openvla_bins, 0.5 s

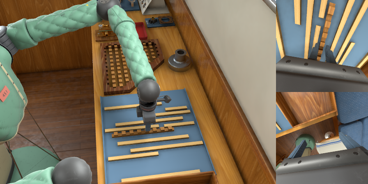R -147 338 793, 0 71 70, 2 70 -71, 110. L 39 144 1245, 0 71 70, 13 69 -71, 23. Base. Camera 1871, 0 -71 -70

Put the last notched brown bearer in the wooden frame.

128 128 128 128 128 128 255 128 139 138 128 128 128 53 128 128 128
